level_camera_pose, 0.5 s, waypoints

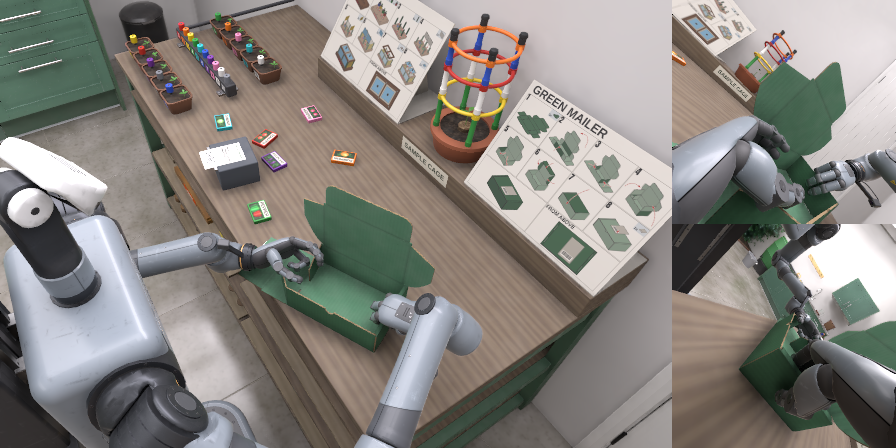R 137 979 567, 1 92 38, -86 -19 47, 4, tips 16 42 122, 25 62 123, 6 63 123, -14 43 57. L -46 941 682, 74 2 -68, -67 14 -73, 50, tips 20 -15 124, 27 -81 125, 6 -81 124, -13 -41 65. Base. Camera 1819, 2 75 66, 100 -2 0
R534745392501592538414481547004t500500500i500500500m500500500r500500500 L488735421574502432433514427050t500500500i500500500m500500500r500500500 B500500500

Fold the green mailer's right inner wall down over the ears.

R534748392500593537414481547000t504526487i499493497m500491496r500500499 L489737421574501432433512427051t498502500
